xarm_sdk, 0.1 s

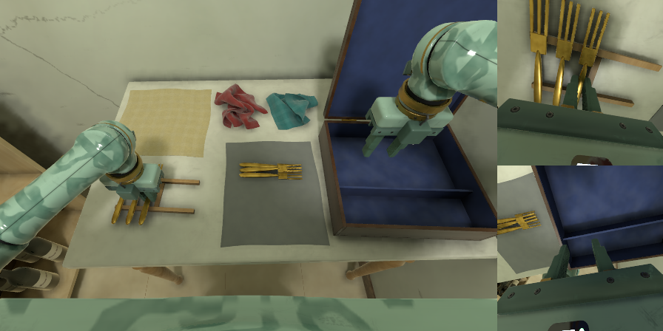R 418 -268 169, 0 0 -100, -1 -100 0, 40. L 382 248 21, 0 0 -100, -4 -100 0, 9. Base. Head 0 58. Camera 133 0 565, 53 0 -85, 0 -100 0
right.set_servo_cartesian([417.7, -267.7, 168.7, -180.0, 0.1, -0.5])
right.set_gripper_position(311)
left.set_servo_cartesian([382.3, 247.6, 21.1, -179.7, 0.1, -2.6])
left.set_gripper_position(70)
base.move(0.0, 0.0, 0.0)
head.move(0.0, 58.0)

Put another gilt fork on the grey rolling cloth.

right.set_servo_cartesian([417.8, -267.7, 168.9, -180.0, 0.1, -0.5])
left.set_servo_cartesian([382.6, 247.6, 39.7, -179.6, 0.1, -2.6])
left.set_gripper_position(55)
